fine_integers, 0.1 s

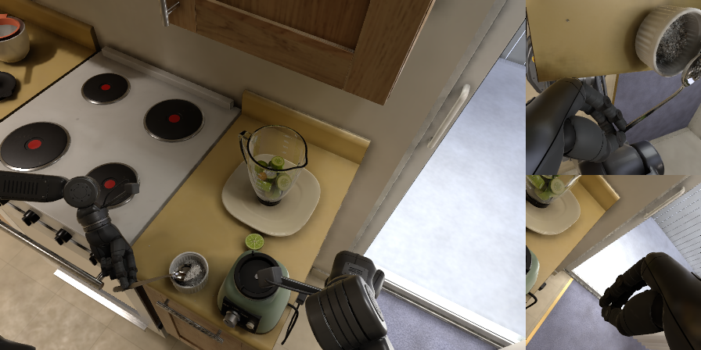R 400 -300 268, 1 -12 -99, 100 7 0, 0, tips 15 42 124, 23 50 126, 6 50 125, -10 42 60, -21 40 55. L 278 104 70, -66 -75 -6, -21 11 97, 0, tips 16 -40 124, 24 -53 125, 6 -51 124, -10 -43 56, -22 -42 51. Camera 130 -246 883, 55 23 -80, 46 -88 7
39956,-29993,26801,20849,22281,-1309,0,1548,4154,12376,2341,5046,12550,626,4981,12467,-1002,4179,6032,-2120,4030,5469,27787,10354,6993,14617,-7525,-3747,0,1585,-4031,12391,2404,-5340,12498,600,-5120,12445,-1001,-4340,5572,-2202,-4188,5060

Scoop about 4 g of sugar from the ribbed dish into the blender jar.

39950,-29974,26807,20853,22283,-1315,0,1639,4529,12265,2329,4875,12520,607,4801,12380,-1011,4177,6021,-2158,4013,5410,27818,10341,7249,14313,-7729,-3432,0,1658,-5541,11789,2156,-4351,12095,569,-4709,12241,-1012,-4362,5561,-2164,-4189,5052
